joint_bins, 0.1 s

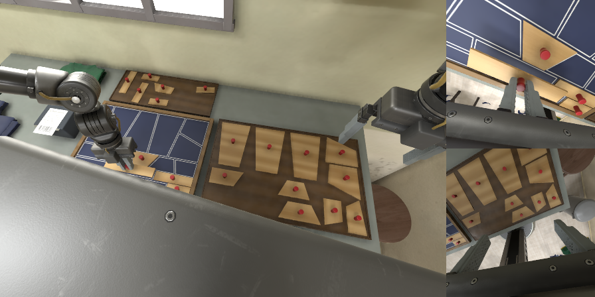R joints 132 32 -115 139 -62 22 -160, 369 -210 362, 0 1 -100, -8 -100 -1, 110. L joints 78 70 -117 126 -64 -14 -18, 261 407 72, -19 -7 -98, 34 -94 0, 15. Torso joints 827. Base. Camera 110 19 703, 44 14 -89, 30 -96 0

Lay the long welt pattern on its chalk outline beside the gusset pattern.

128 128 128 128 128 128 128 255 124 127 128 124 132 126 125 20 128 128 128 128
